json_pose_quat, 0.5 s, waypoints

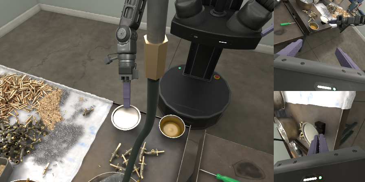R 707 -243 69, 67 25 -70, -65 -24 -72, 5. L 467 185 283, 46 -65 -60, -69 -69 22, 110. Camera 1056 -40 643, -57 -26 -78, -38 93 -3
{"right": {"position": [0.707, -0.243, 0.069], "rotation": [0.320, -0.755, 0.527, -0.222], "gripper": 0.005}, "left": {"position": [0.467, 0.185, 0.283], "rotation": [0.260, 0.844, -0.296, 0.365], "gripper": 0.110}}

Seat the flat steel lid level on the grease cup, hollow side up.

{"right": {"position": [0.688, -0.156, 0.092], "rotation": [0.319, -0.755, 0.528, -0.223], "gripper": 0.000}, "left": {"position": [0.467, 0.185, 0.282]}}
